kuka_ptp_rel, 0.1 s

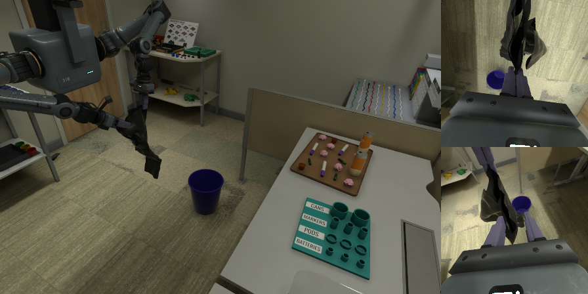R joints 104 58 -124 130 -15 6 -104, 398 -52 974, 13 81 -57, 99 -16 0, 42. L joints 129 33 -125 128 -51 19 -90, 379 109 993, -1 -17 -98, -100 6 0, 6. Torso joints 374. Base. Camera 1275 -808 1581, -37 75 -56, 88 46 4

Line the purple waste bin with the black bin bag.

R: PTP_REL {A1 -0.13, A2 -0.10, A3 -0.01, A4 -0.04, A5 0.10, A6 -0.10, A7 -0.06}
R: GRIP(49.8)
L: GRIP(0.0)
